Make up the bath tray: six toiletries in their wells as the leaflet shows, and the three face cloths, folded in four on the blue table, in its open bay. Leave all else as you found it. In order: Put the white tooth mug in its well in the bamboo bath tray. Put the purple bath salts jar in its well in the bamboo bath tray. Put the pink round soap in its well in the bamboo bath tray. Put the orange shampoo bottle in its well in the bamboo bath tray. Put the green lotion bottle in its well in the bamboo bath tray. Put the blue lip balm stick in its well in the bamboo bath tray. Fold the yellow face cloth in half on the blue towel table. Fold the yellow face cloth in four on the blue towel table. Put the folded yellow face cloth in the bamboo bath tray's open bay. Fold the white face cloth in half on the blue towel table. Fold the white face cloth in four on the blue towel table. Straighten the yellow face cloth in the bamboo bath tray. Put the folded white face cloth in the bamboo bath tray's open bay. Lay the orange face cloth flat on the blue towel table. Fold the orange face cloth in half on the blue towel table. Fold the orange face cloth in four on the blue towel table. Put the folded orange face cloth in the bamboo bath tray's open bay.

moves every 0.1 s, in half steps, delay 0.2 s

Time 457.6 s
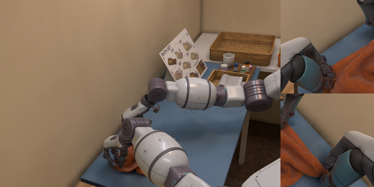C531 R476721528499600500400499505004t521541654i530565655m506566655e615684535 L461721483498600501588502453000t521454654i534438654m506436655e544665371

R500508500t501513496i499492497m500496498
Rt502522493i499486495m500494497
Rt503529490i499482493m501492496
Rt503528490
Rm501492496
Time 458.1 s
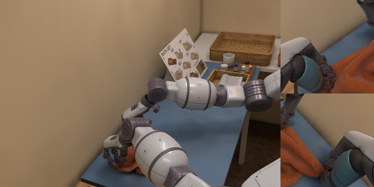C531 R476721528499600500400499505001t521542654i530563655m506564654e615684535 L461721483498600501588502453000t521454654i534438654m506436655e544665371

hold
Ri497484493
hold
Rt503528490
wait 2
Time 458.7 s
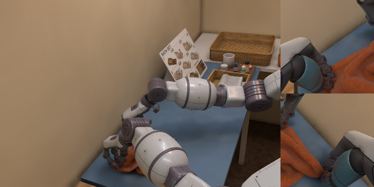C531 R476721527499600500400499505001t520542654i527563655m506563654e615684535 L461721483498600501588502453000t521454654i534438654m506436655e544665371

R499508502
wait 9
R502494501 L500494500
R504476500502498501500 L501478498
R510452499 L504454497
R517436498 L508436498
R527430497499500502500 L520430497
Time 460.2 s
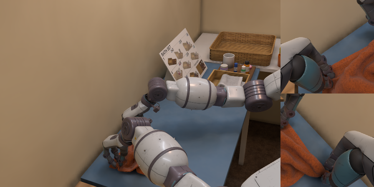C531 R476718528499600501400499505001t520542654i527564655m506563654e615684536 L461718483498600501588502453000t521453654i534439654m506436655e544664370

R532434495 L528434495
R535438494501500503500 L532438492500500500500e493482476
R537438495500500504500 L533438493503500504500e495482472
R540440495500500504500 L536440493503500504500e498484471
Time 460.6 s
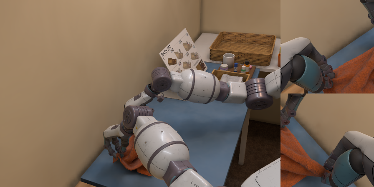C531 R481704527497600500400497505001t520542654i527564655m506563654e618684540 L465704482498600501588502453000t521453654i534439654m506436655e542660366

R542438494500500504500 L540440495503500504500
R542440494 L540440495501500503500
R541442496499500502500 L539442492501500503500
R540440495501498503500 L538440494501500503500
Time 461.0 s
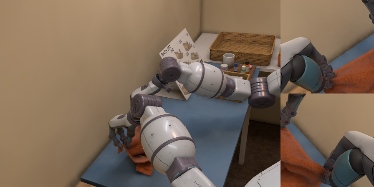C531 R489691526493600501400493505001t520542654i527564655m506563654e623685544 L472692481495600503588506454000t520453654i534439654m506436655e542658360

R541440496500500504500 L539442492503500504500
R544442495500500504500 L543442492e496482482
R548444492 L546444491501500503500e496482482
R551446491501500503500 L548446492501500503500e497484485
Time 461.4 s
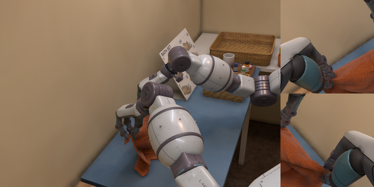C531 R498679525490599501401490505001t520543654i527564655m506563654e626685547 L480679480491600505588510454000t520453654i534439654m506436655e542655356

R555452492500500504500 L551454490503500504500e500492484
R558458491 L556458490e501492482
R562462491499500502500 L560462490501500503500
R565466490501500503500 L563464489501500503500
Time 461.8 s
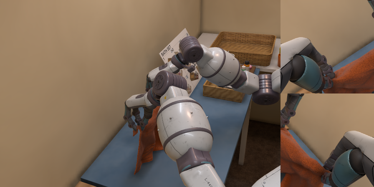C531 R508669523486599501401486505001t520543654i527564655m506563654e631685550 L490669478489599506588513454000t520453654i534439654m506436655e542653353

R568474489501500503500 L565472486501500503500
R569476488501500503500 L567476487501500503500
R568474489501500503500 L567476487501500503500
R570478489499500502500 L569478488501500503500e501498489
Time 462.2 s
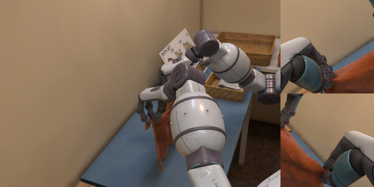C531 R521662521484599502401483505001t520543654i527564655m506563654e638687553 L503662475486599507587516454000t520453654i534439654m506436655e543653350

R570478489498498503500 L567478487501500503500e501496489
R570478489 L567478487501500503500e501496494
R566478489501500503500 L564476488501500503500e501498498
R555482492 L554482489501500503500e499500502
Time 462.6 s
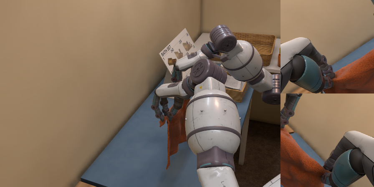C531 R535657518480598501402480504001t520543654i527564655m506563654e645689555 L516658473484598509587519454000t520453654i534439654m506436655e544653348

R541488493500500500500 L539488492e499500502
R520494497500500500500 L521494496e498500503
Le498498503
R500502500
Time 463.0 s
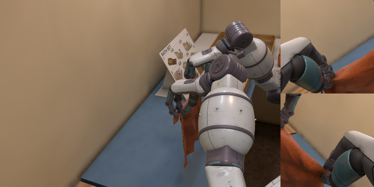C531 R546654517479598501402479504001t520543654i527564655m506563654e649690556 L526654470482598510587521455000t520453654i534439654m506436655e544652348

hold
hold
hold
hold
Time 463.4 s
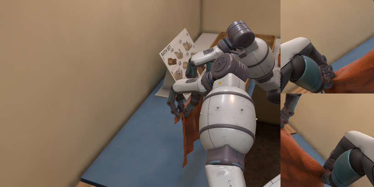C531 R546654517479598502402479504001t520543654i527564655m506563654e649690556 L526654471482598509587520454000t520453654i534439654m506436655e544653348

hold
R500500500
hold
hold
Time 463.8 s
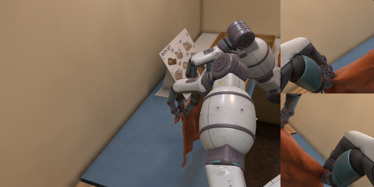C531 R546654517479598502402479504001t520543654i527564655m506563654e649690556 L527654471482598509587520454000t520453654i534439654m506436655e544653348

hold
hold
hold
hold
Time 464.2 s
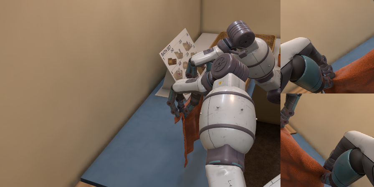C531 R546654517479598502402479504001t520543654i527564655m506563654e649690556 L526654470482598509587520454000t520453654i534439654m506436655e544653348

hold
hold
hold
hold
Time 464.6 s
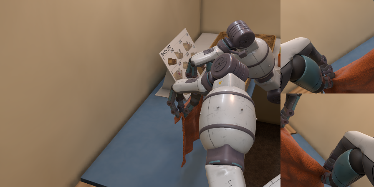C531 R546654517479598502402479504001t520543654i527564655m506563654e649690556 L526654471482598509587520454000t520453654i534439654m506436655e544653348

hold
hold
hold
hold
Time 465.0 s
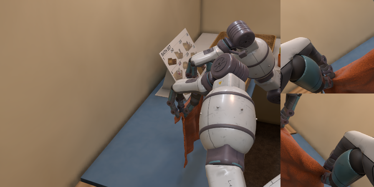C531 R546654517479598502402479504001t520543654i527564655m506563654e649690556 L526654471482598509587520454000t520453654i534439654m506436655e544653348

hold
hold
hold
hold
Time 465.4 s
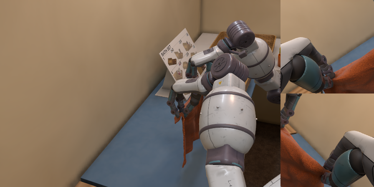C531 R546654517479598502402479504001t520543654i527564655m506563654e649690556 L526654470482598509587520454000t520453654i534439654m506436655e544653348

hold
hold
hold
hold
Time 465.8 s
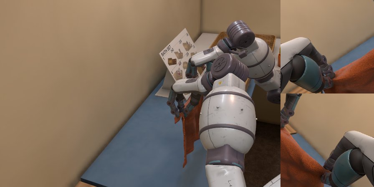C531 R546654517479598502402479504001t520543654i527564655m506563654e649690556 L526654470482598509587520454000t520453654i534439654m506436655e544653348

hold
hold
hold
hold
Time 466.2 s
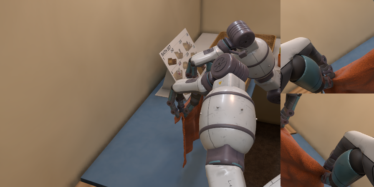C531 R546654517479598502402479504001t520543654i527564655m506563654e649690556 L526654470482598509587520454000t520453654i534439654m506436655e544653348

hold
hold
hold
hold
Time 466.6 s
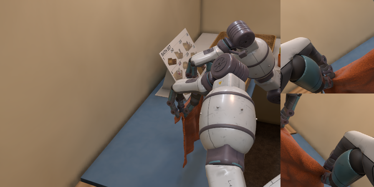C531 R546654517479598502402479504001t520543654i527564655m506563654e649690556 L526654470482598509587520454000t520453654i534439654m506436655e544653348

hold
hold
hold
hold
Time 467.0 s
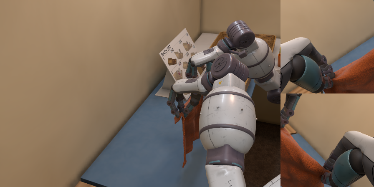C531 R546654517479598502402479504001t520543654i527564655m506563654e649690556 L526654470482598509587520454000t520453654i534439654m506436655e544653348

hold
hold
hold
hold
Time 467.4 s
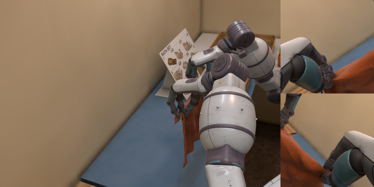C531 R546654517479598502402479504001t520543654i527564655m506563654e649690556 L526654470482598509587520454000t520453654i534439654m506436655e544653348

hold
hold
hold
hold
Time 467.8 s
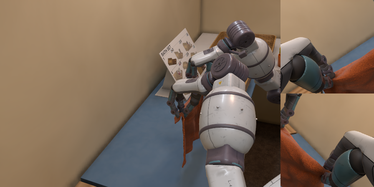C531 R546654517479598502402479504001t520543654i527564655m506563654e649690556 L526654470482598509587520454000t520453654i534439654m506436655e544653348

hold
hold
hold
hold
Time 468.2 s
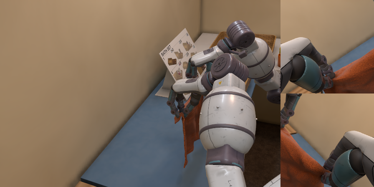C531 R546654517479598502402479504001t520543654i527564655m506563654e649690556 L526654470482598509587520454000t520453654i534439654m506436655e544653348

hold
hold
hold
hold
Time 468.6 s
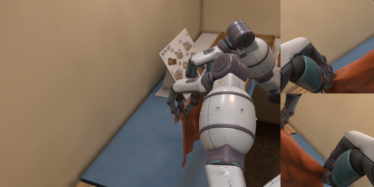C531 R546654517479598502402479504001t520543654i527564655m506563654e649690556 L526654470482598509587520454000t520453654i534439654m506436655e544653348

hold
hold
hold
hold
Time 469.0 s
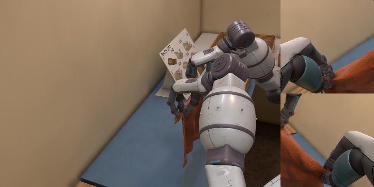C531 R546654517479598502402479504001t520543654i527564655m506563654e649690556 L526654470482598509587520454000t520453654i534439654m506436655e544653348

hold
hold
hold
hold
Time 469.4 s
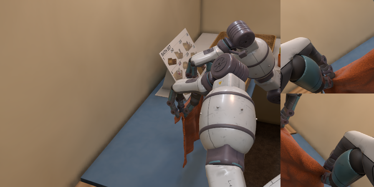C531 R546654517479598502402479504001t520543654i527564655m506563654e649690556 L526654470482598509587520454000t520453654i534439654m506436655e544653348

R502512501 L502512501
R503526502498500499500 L502528501
R503546504497500496500 L500546504
R496554507 L494554506501500498500
R485560510500500496500 L485560510500500496500
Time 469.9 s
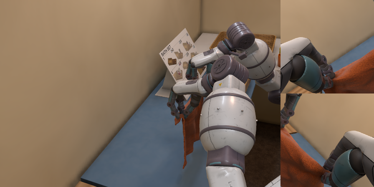C531 R546657517480598501402480504001t520543654i527564655m506563654e653691556 L527657471482598509587520454000t520453654i534439654m506436655e545655347

R473558515500500496500 L477558512498500495500e509514496
R468554517499498493500 L469554515496500495500
R465554517 L465552517496500495500
R463550518500498496500 L463550518498502495500
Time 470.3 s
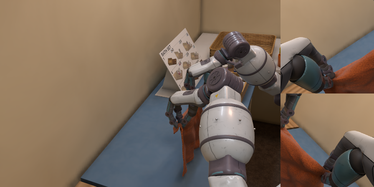C531 R544667518482598501402482504001t520543654i527564655m506563654e657694555 L524668472485598509587518454000t520453654i534439654m506436655e547658346

R462550520500500496500 L463548516
R460546519500500496500 L461548517499500497500
R458546518500498496500 L460548519497500496500
R458546518500498496500 L459546521497500496500
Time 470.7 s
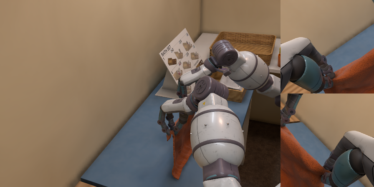C531 R535679523487599500401487504001t520543654i527564655m506563654e656694553 L516679476488599507587514453000t520453654i534439654m506436655e548661349

R457546520500498496500 L457544520497500496500e497504517
R457544520500498496500 L458544518498500495500e497504519
R456542521499498497500 L457542520e496504520
R456544521499498497500 L457544520499500497500
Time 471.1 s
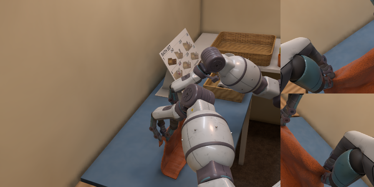C531 R527688526491600500400491502001t520543654i527564655m506563654e653694552 L508689480492600504588509453000t520453654i534439654m506436655e548663353

R454544520500498496500 L457542520497500496500
R454542520500498496500 L456542521497500496500
R454542520500498496500 L456542521497500496500i495515494
R453540522500498496500 L454542520497500496500
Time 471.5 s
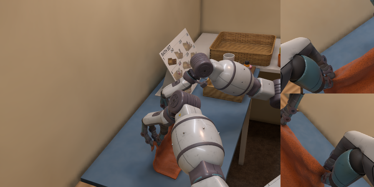C531 R518697530495600500400495500001t520543654i527564655m506563654e648693551 L500697484495600503588506453000t520453654i534439654m506436655e547664358

R453538522500498496500 L454538520498500495500
R452538521500498496500 L452538521i497516493m500509496
R452536521500498496500 L451536523499500497500e490498534
R451536523500498496500 L452536521497500496500
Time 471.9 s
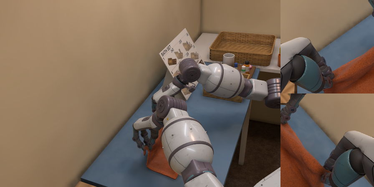C531 R509705535499600500400499499001t520543654i527564655m506563654e641691550 L491706488499600501588501453000t519453654i531438655m506436654e546666365

R450536525500498496500 L451534523497500496500
R448536524500498496500 L451534523497498496500
R451532523500498496500 L451532523497500496500
R460526519 L458526518499500497500
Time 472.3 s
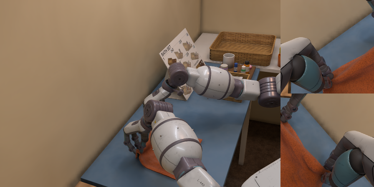C531 R500712539502600499400502498001t520542654i527564655m506563654e634688549 L482712492502600499588498453000t518453654i529438655m505436655e544665371

R470520513501500498500 L470520513499500497500
R485510506 L485510506
hold
hold
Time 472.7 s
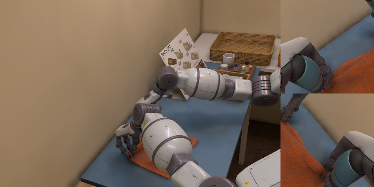C531 R491718543506600499400506497001t520542654i527564655m506563654e626684547 L473718497505600498588494453000t518453654i529438655m505436655e543665380

hold
R499500502
Rt504523492i502486494m500496497 Lt505477492i500512495m501505497
Rt502506497i502504499m499510500 Lt504496497i501493501m501491500
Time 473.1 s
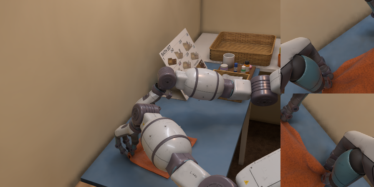C531 R491718543505600500400505497001t520542654i527564655m506563654e626685547 L473718496505600498588495453000t518453654i529438655m505436655e543665380

Rt501486500i502520501m499524502 Lt503519500i500478501m501476500
Rt500477500i500528499m500528501 Lt503522500i499474500m500473500
Rt500477501i500527500m500520500 Lt500526501i499479500m500479500
Rt500489500i500514499m500510499 Lt500513500i500486499
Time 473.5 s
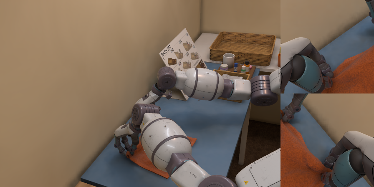C531 R491718543505600500400505497020t521538653i530576655m506580655e626684547 L473718496504600498588495453017t521460653i530425656m506420655e543665380

Ri500504500 Lm500497500
Rm500501500
Ri500499500
hold
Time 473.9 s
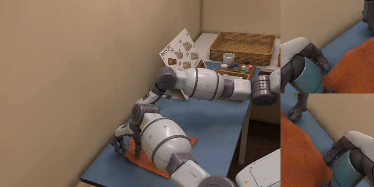C531 R491718543505600500400505497053t521521653i530595655m506594654e626684547 L473718496504600498588495453052t522478654i530406655m506405655e543665380

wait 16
R501488498500502500500 L500492500
R504476497501506503500 L503482499501500503500
R512460495502512505500 L505468498503500504500
R521456491502516505500 L509464496503500504500e494488483
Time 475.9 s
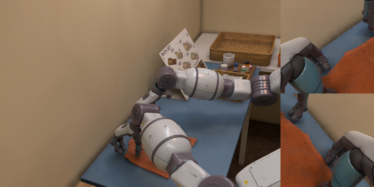C531 R491716543504600500400504499053t521521653i530594655m506594655e626685547 L473716497504600498588496453053t522478654i530406655m506405655e543665379

R525462489500520504500 L517462491503500504500
R527476488501524503500 L523466488
R531486485502528501500 L530476483501500503500
R536486481502528501500 L533478482501500503500
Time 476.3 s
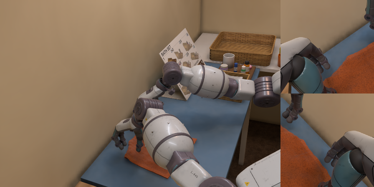C531 R496708541501600500401501512053t521521653i530594655m506594655e630688546 L476709495501600500588499453053t522478654i530406655m506405655e542663375

R540484481501528503500 L535482478501500503500
R540484481501528503500 L532484479501500503500
R534486484500522500500 L528488483
R523492488500516500500 L520490488
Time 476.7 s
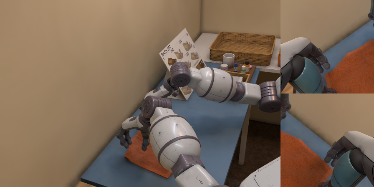C531 R503705537498600500405498532053t521521653i530594655m506594655e636693543 L483705491499600500588501453053t522478654i530406655m506405655e544664369

R510496494 L510494494
R504500497 L505500498500500500500
hold
hold
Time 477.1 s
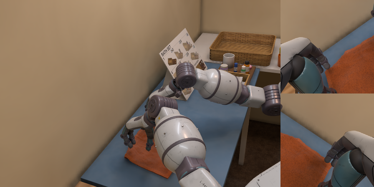C531 R506704536498600500408498538053t521521653i530594655m506594655e637695541 L485704489498600501588502453053t522478654i530406655m506405655e545664366

hold
R507508495500504500500 L501508498501502498500
R515514490500508500500 L503516495501504498500
R523524483501514498500 L506526490500508500500
R527524481501518498500e520518484 L510530487500510500500
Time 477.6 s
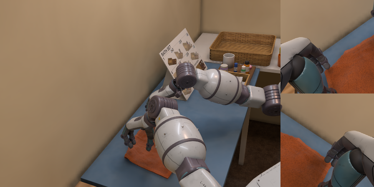C531 R507705535498600500408498540053t521521653i530594655m506594655e637695541 L486705489499600501588502453053t522478654i530406655m506405655e545664366

R533532477501520498500 L510536487500512500500
R532534479500520500500 L509536489500510500500e507502479
R527538481500514500500 L508536493500506500500
R521540487501508498500 L505536496
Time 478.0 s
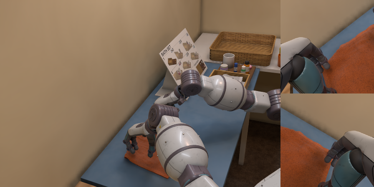C531 R513710531499600501414498551053t521521653i530594655m506594655e642699537 L487711487499600501584502447053t522478654i530406655m506405655e547666362

R514538492 L504532497
R508528498 L503524499
R503514499
hold
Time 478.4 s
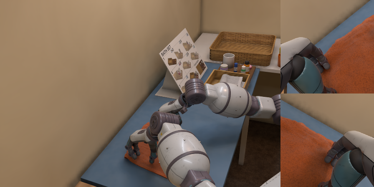C531 R517718529499600501417499555053t521521653i530594655m506594655e647703533 L488718486499600501584502445053t522478654i530406655m506405655e549668361

L500500500
hold
R500502500
hold
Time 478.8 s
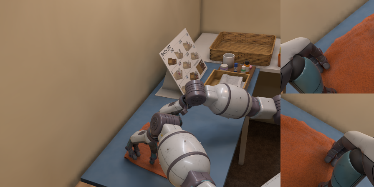C531 R517719529499600501417499555053t521521653i530594655m506594655e647703533 L489719486499600501584502445053t522478654i530406655m506405655e549668361

hold
R500502500 L500502500
R500506500 L500506500
R500508500 L500508500
R500508500 L500508500
